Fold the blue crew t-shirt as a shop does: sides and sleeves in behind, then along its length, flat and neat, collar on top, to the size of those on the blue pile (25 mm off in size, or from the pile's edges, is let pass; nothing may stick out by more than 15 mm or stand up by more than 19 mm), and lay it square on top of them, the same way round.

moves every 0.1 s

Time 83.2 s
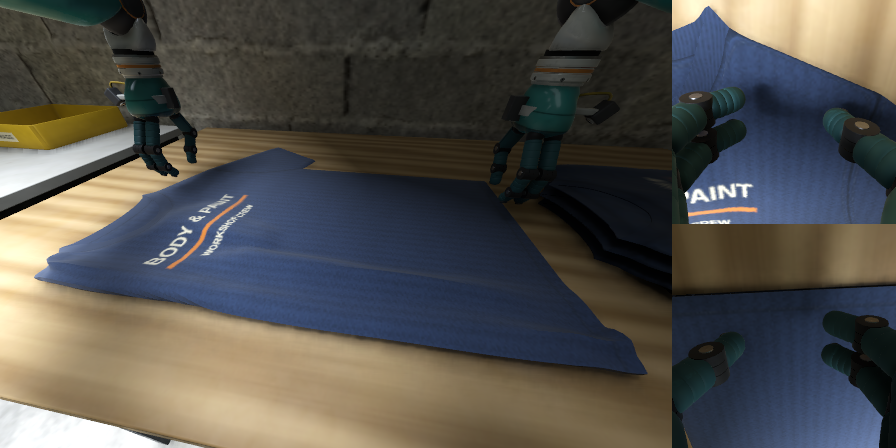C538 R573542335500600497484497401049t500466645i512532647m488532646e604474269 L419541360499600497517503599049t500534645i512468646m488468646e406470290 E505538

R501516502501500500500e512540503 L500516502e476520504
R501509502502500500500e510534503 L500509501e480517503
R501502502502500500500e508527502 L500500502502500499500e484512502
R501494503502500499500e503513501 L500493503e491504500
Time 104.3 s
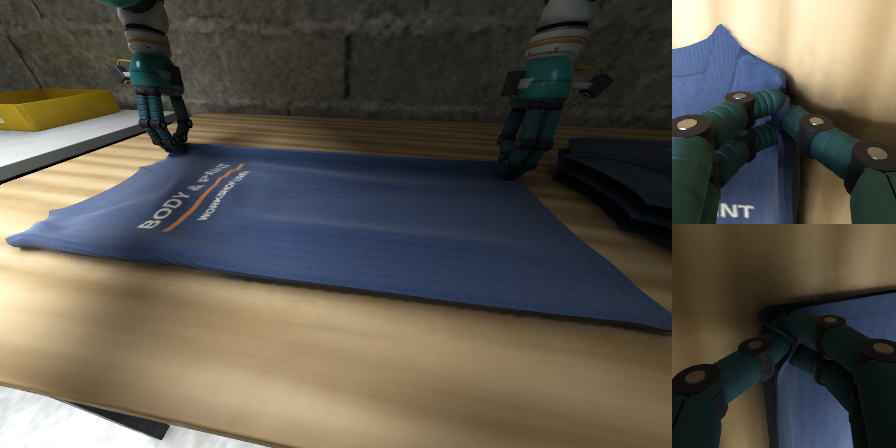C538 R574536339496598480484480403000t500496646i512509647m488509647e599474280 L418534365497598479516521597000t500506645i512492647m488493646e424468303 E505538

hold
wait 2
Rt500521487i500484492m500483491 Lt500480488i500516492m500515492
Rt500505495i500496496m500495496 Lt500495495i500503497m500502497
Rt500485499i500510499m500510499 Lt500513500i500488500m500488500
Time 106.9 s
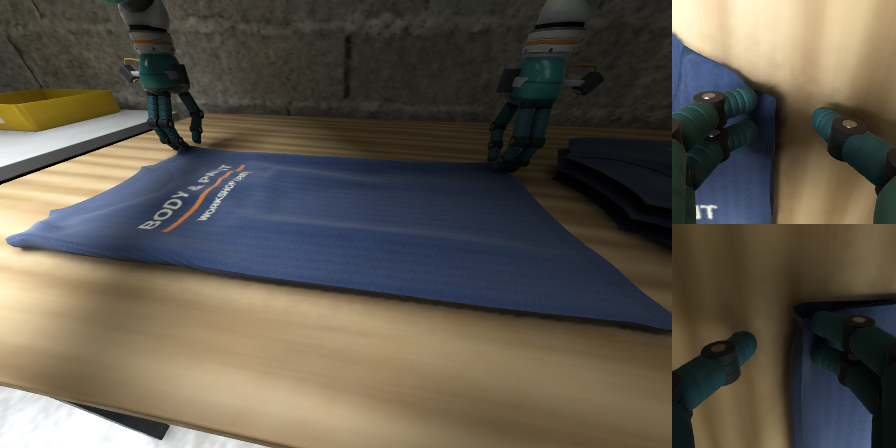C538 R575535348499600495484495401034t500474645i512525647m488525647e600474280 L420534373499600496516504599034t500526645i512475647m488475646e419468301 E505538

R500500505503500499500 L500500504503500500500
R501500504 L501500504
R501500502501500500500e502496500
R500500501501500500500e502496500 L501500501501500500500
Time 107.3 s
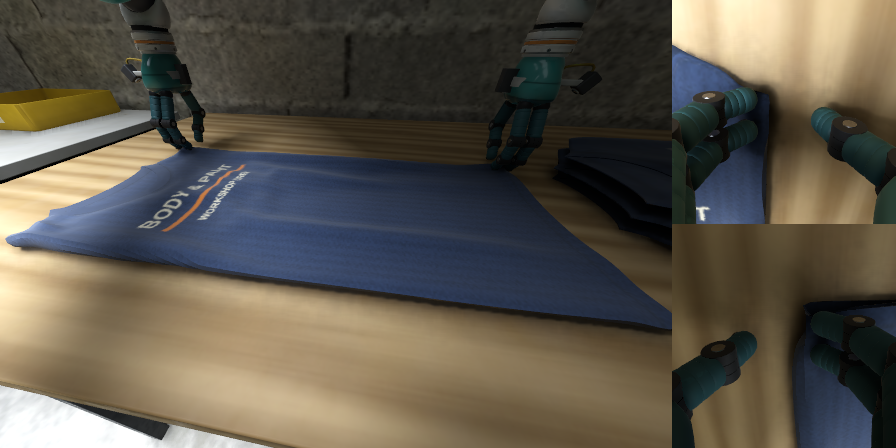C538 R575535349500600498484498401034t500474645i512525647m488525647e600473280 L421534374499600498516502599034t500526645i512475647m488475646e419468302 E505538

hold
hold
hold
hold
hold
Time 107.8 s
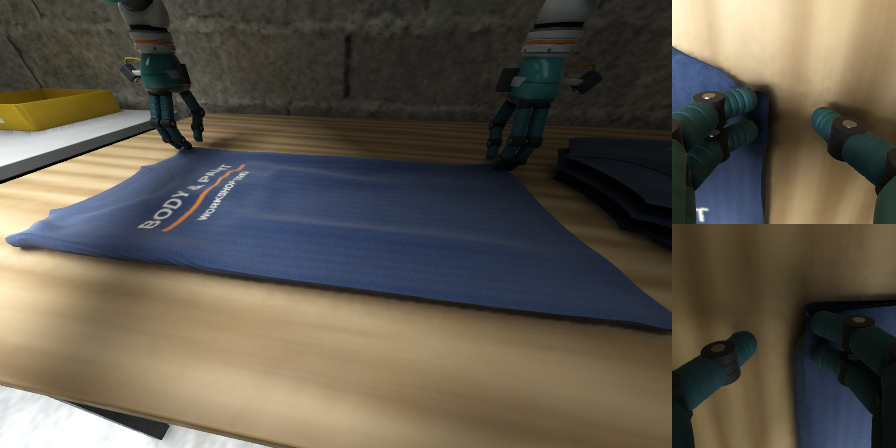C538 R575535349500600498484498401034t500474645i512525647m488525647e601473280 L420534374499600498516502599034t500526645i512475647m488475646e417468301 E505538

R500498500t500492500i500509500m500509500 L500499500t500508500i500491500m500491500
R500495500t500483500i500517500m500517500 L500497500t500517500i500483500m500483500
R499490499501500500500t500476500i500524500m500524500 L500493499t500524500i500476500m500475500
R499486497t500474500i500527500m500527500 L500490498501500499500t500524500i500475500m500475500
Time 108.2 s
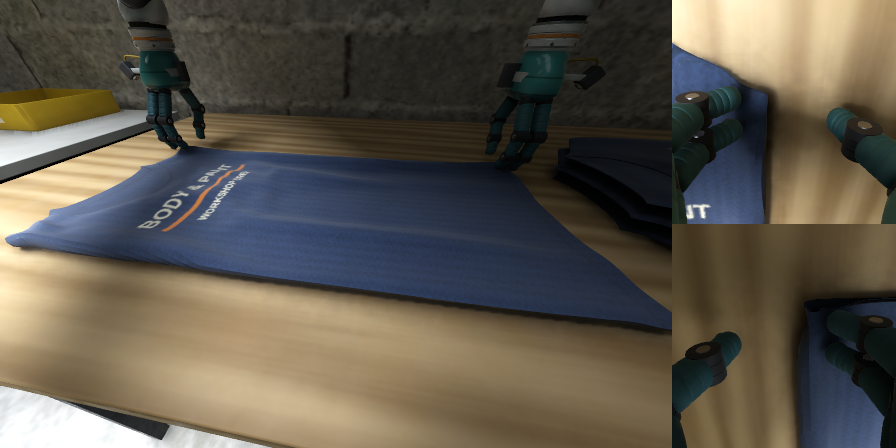C538 R575533349500600499484499401062t500460646i512539647m488539647e601472279 L420532374499600498516502599062t500540646i512461647m488461647e417467301 E505538

R499482496t500478500i500522500m500522500 L500487498
R499480496501500500500m500514499 L500486497
R500478495501500499500 L500483496
R502475493500500498500 L500481494501500500500m500499500
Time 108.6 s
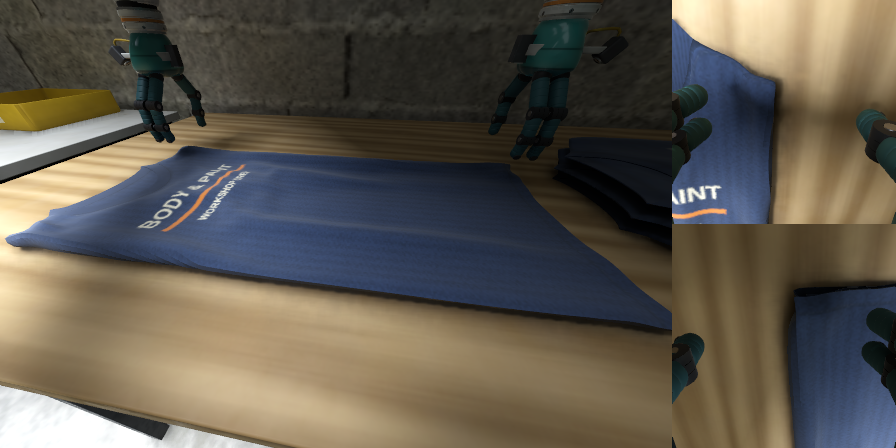C538 R575525347501600500484500401104t500439646i512560647m488560647e604468278 L420526373500600499516501599095t500556646i512444647m488444647e411464299 E505538

R504472492499500498500 L499480493t500501500
R506472490499500497500 L498479491
R510471488499500496500 L499478490
R513470487499500496500 L498477489
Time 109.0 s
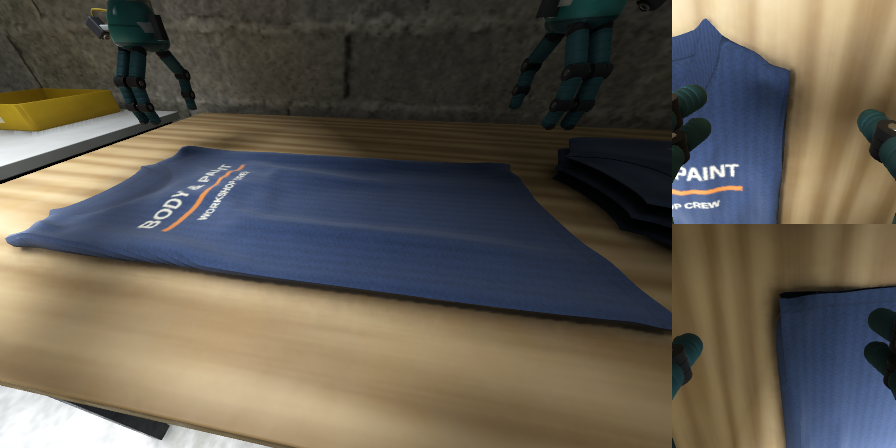C538 R577514343504600500484500401105t500438646i512560647m488561647e607462276 L420518370500600501516499599096t500557646i512444647m488444647e403460296 E505538

R516471486499500496500 L497477487
R517471485499500496500 L496476486499500499500
R517472485499500496500e511479489 L496476484
R518473486499500495500e510474489 L495476483
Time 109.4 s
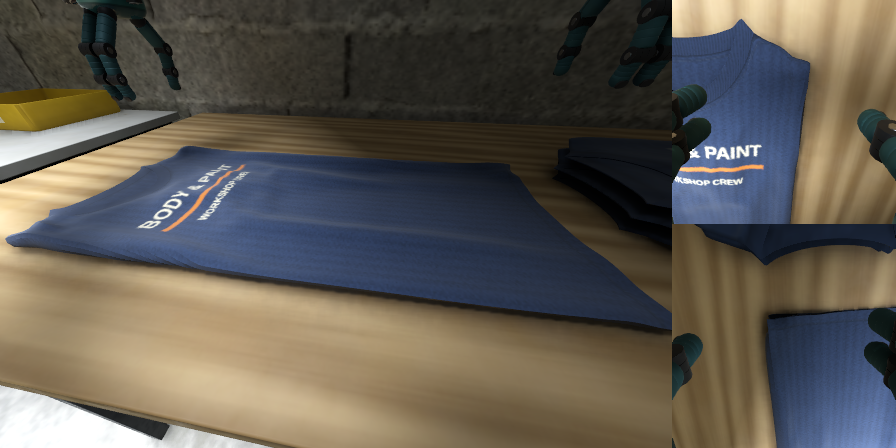C538 R585500336511599499484501401106t500438646i512560647m488561646e612455272 L418506363500600500516500599096t500557646i512444647m488444647e396455292 E505538

R518474486499500495500e509475489 L495477482
R517477486498500494500e508477488 L494479480
R518477487499500494500e507473487 L494477479
R519479487499500494500e506477488 L493479478
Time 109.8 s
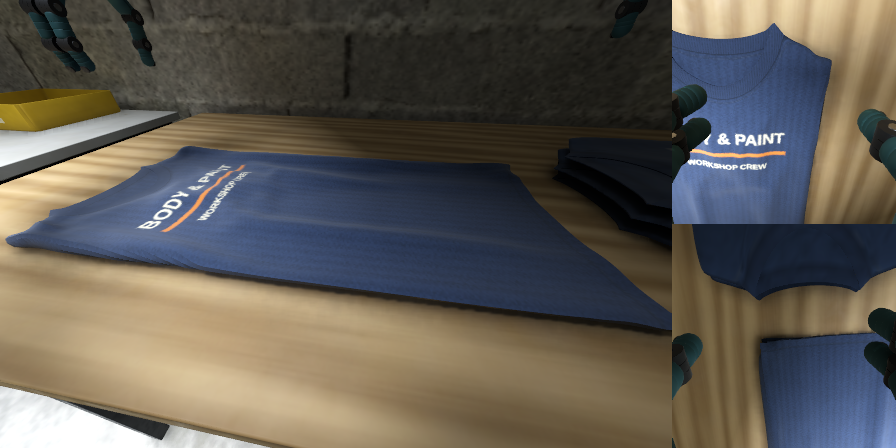C538 R593489330519598497484501401106t500438646i512560647m488561646e616444267 L416496354500600501516499599096t500557646i512444647m488444647e388450286 E505538

R520480487499500495500e506484489 L493481479
R519482488499500495500e505484489 L493482479
R518484489499500495500e504485490 L494484480
R517485490499500495500e504486489 L493485480
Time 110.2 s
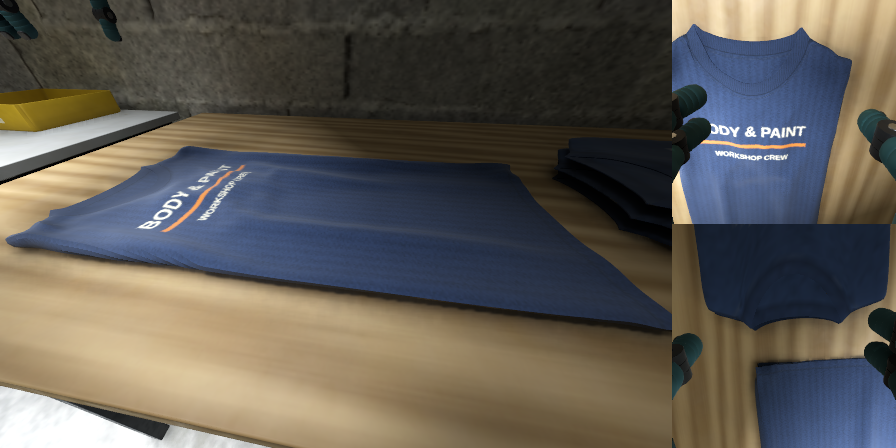C538 R601481325527596496484501401106t500438646i512560647m488561646e619437261 L413489345500600501517499599096t500557646i512444647m488444647e382446279 E505538

R516488491499500496500e503486491 L493488481
R515490492499500496500 L494489484
R512493493499500497500 L496492486
R510493495500500498500 L497492489
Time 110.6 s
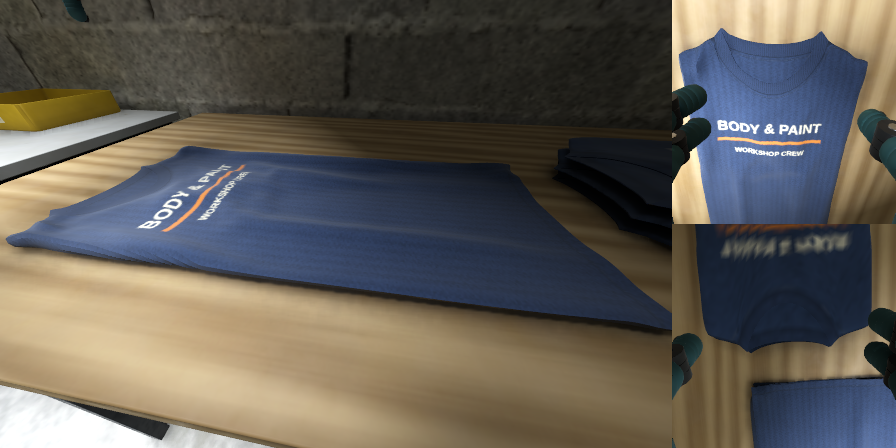C538 R608476321532595495484500401106t500438646i512560647m488561646e620433257 L410484337499600501517499599096t500557646i512444647m488444647e377443273 E505538

R507495497500500498500 L497495492
R504497498 L498497495
R502499499
hold
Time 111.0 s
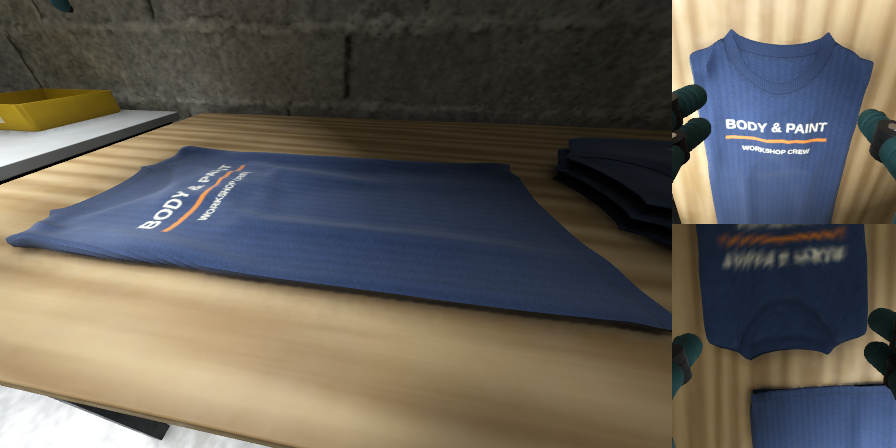C538 R610475320534594495484500401106t500438646i512560647m488561646e621432256 L409482335500600500517500599096t500557646i512444647m488444647e376443271 E505538

L500500500
hold
B499500500
B491504500
B477510500
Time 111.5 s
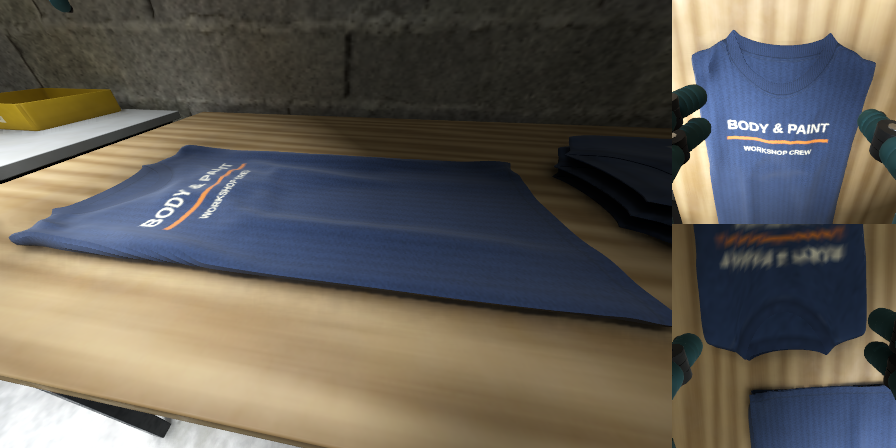C538 R610476320533594494484500401106t500438646i512560647m488561646e621432256 L409482335499600500517500599096t500557646i512444647m488444647e376442272 E505538

B464516500
B457519500
B458519500
B467515500
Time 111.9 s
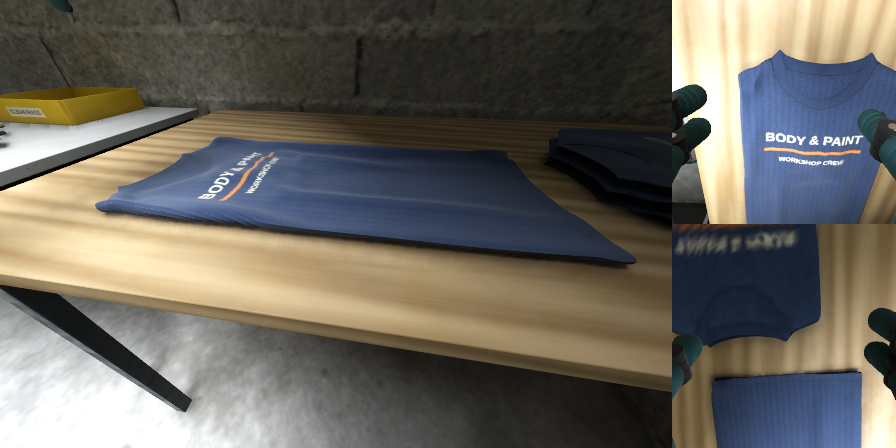C537 R610474320534594495484501401106t500438646i512560647m488561646e622432259 L409482335500600501517499599096t500557646i512444647m488444647e377443274 E505538

B482508500
hold
hold
hold
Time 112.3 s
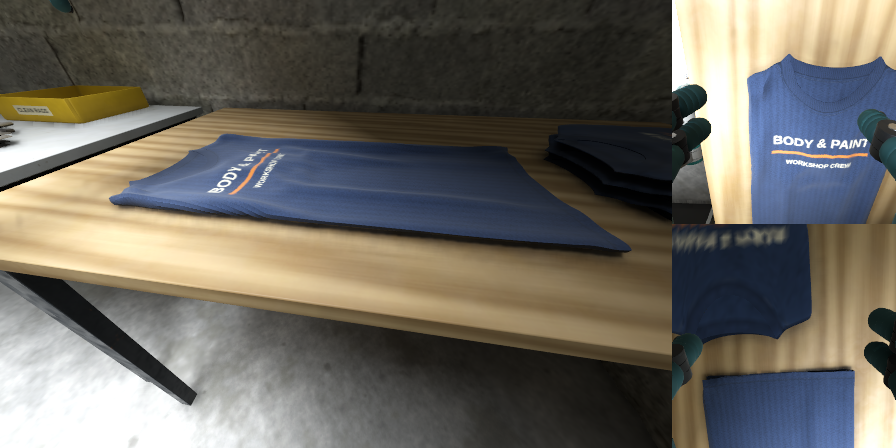C538 R610475320534594495484500401106t500438646i512560647m488561646e621432255 L409482335499600500517500599096t500557646i512444647m488444647e375442271 E505538

hold
hold
hold
hold
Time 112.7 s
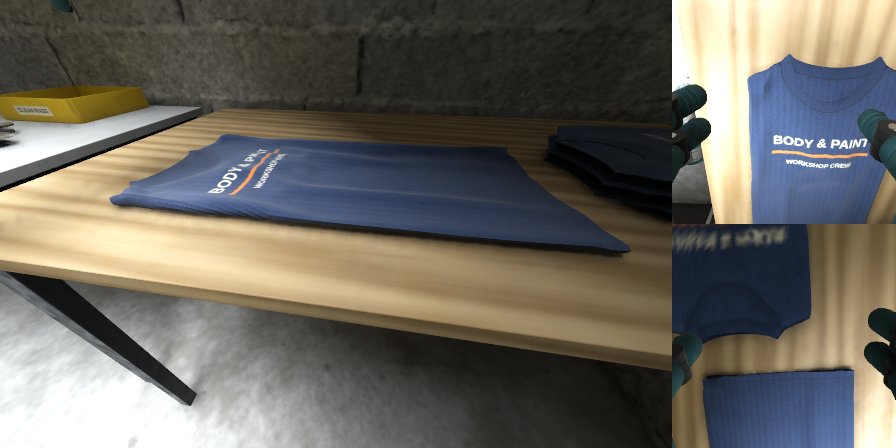C538 R610475320534594495484500401106t500438646i512560647m488561646e621432256 L409482335500600500517500599096t500557646i512444647m488444647e376443272 E505538

hold
hold
Rt500502500m500499500 Lt500499500
R498501499t500511500i500492500m500490500 L502501500t500490500i500508500m500509500
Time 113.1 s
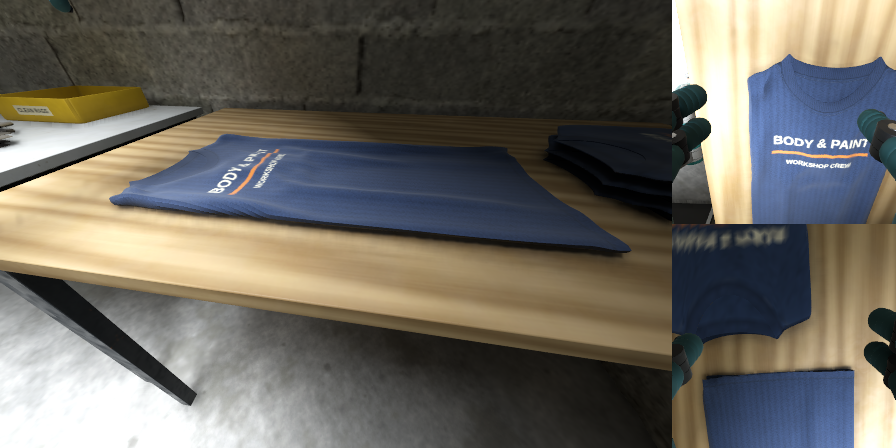C538 R610475320534594495484500401104t500439646i512560647m488560646e621432256 L409482335500600500516500599095t500556646i512444647m488444647e376443272 E505538

R496502498500500501500t500513500i500489500m500488500 L504503499t500488500i500511500m500512500
R492503497i500489500m500488500 L507505498i500511500m500512500
R489504495500500502500i500489500m500488500 L510506496t500494500i500511500m500512500
R485507494500500503500t500503500i500489500m500488500 L514508496t500497500i500512500m500512500
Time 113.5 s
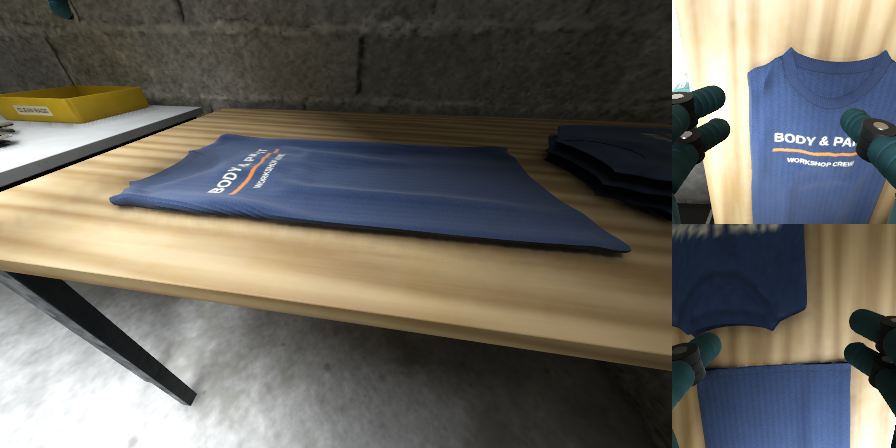C538 R607476318532595495484500401081t500450646i512549647m488547646e621433256 L412484334499600500517500599072t500545646i512456647m488457647e376443272 E505538

R483509493501500503500t500504500i500489500m500488500 L517510496t500496500i500512500m500512500
R481511492501500503500t500506500i500489500m500488500 L519513495t500494500i500511500m500510500
R479512491500500504500t500508500i500488500m500489500 L520515494t500491500i500505500m500505500
R477514490500500505500t500509500i500495500m500495500 L521516494t500489500i500505500m500504500
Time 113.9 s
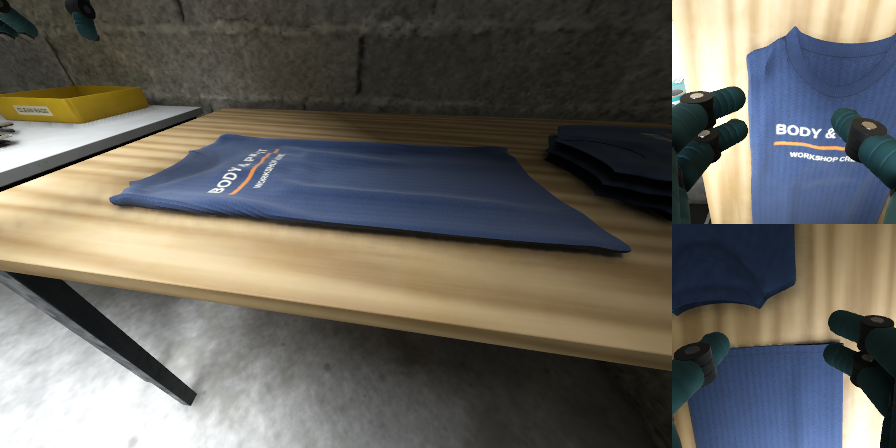C538 R597481315527596496484500401059t500457646i512534647m488532647e622434255 L421490332499600500516500599052t500538646i512468647m488469647e377445273 E505538

R476517490501500505500t500511500i500494500m500496500 L521517494t500494499i500506499m500506499
R477520490501500505500t500504500i500499500m500499500 L521519494t500497500i500502500m500501500
R477522490500500506500t500505499i500492499m500493499 L522521494t500496499i500503499m500503499
R477524491500500506500t500503500i500498500m500499500 L521522494t500497500i500499500m500498500
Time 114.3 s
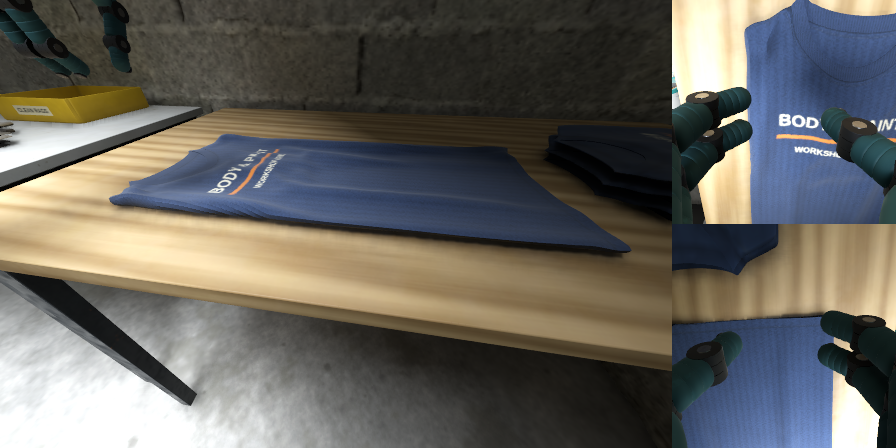C538 R586491311519598497484500401047t500465645i512529647m488528646e623437255 L430499329499600500516500599043t500532645i512472646m488472646e379448276 E505538

R478525492501500506500t500507499i500495499m500496500e501506501 L519523494t500498500m500499500
R479526492501500506500t500514497i500491498m500492498e501504500 L517524495
R481527492501500506500t500502500i500499500m500501500 L515524495
R483529493501500506500i500503501 L513524496
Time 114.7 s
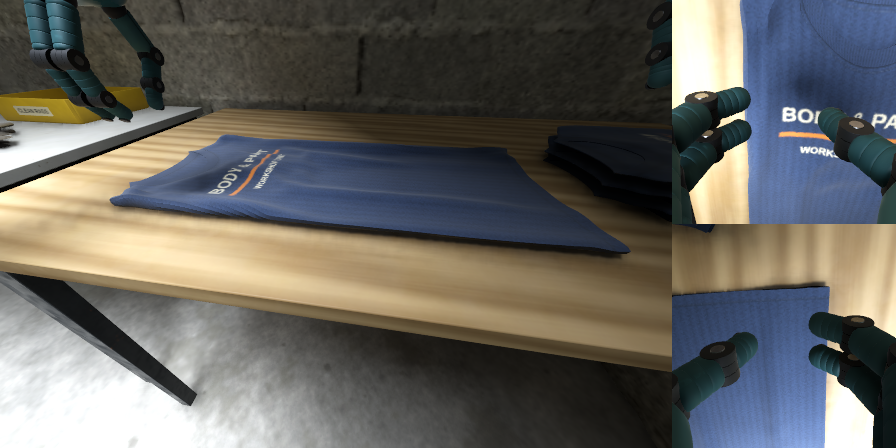C538 R578501308512599499484501401032t500475644i512523646m488524645e623439255 L437508327499600500516500599042t500531645i512471646m488471646e381453279 E505538

R484530494500500506500i500506501m500506501 L512525496
R486529496500500506500 L509524497
R488529497501500506500 L506524498
R490528497501500505500 L504523499
